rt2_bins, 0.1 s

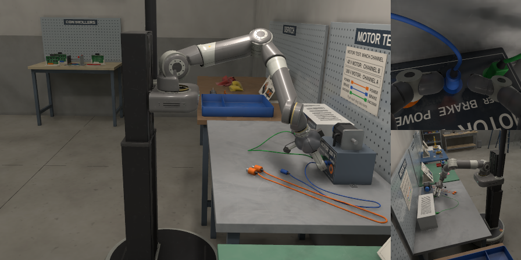R 678 -157 53, 54 25 -80, -6 96 26, 26, tips 0 -26 158, 30 125 157, 0 24 160, -30 125 157. Base. Camera 207 -1587 625, -3 95 -30, 100 4 1

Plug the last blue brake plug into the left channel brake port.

0 123 128 138 128 128 129 206 128 127 128 128 128 128 128 129 128 128 128 128 128 128 128
